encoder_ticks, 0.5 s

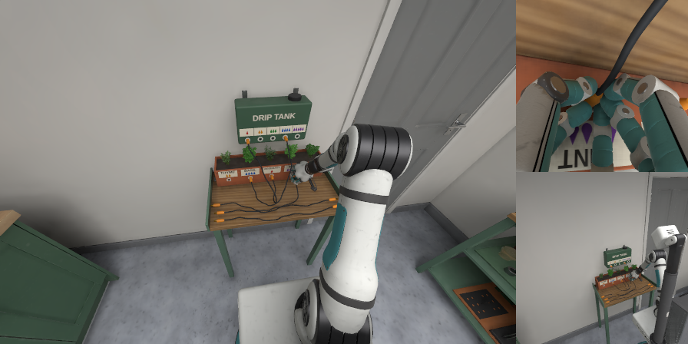R joints 21 29 108 62 30 -131, 674 -114 62, 54 26 -80, 38 77 51, 8, tips 0 -21 149, 16 -5 147, 6 2 149, -5 8 150, -17 -5 143. Torso joints 580. Base. Camera 25 174 732, 72 -10 -68, -14 -99 0
2284,2383,3278,2756,2385,556,8,0,-21,149,16,-5,147,6,2,149,-5,8,150,-17,-5,143,580,0,0,2048

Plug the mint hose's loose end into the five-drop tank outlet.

2315,2314,3346,2756,2405,504,41,0,-29,147,27,-9,147,17,23,147,-17,23,147,-27,-8,147,580,0,0,2048
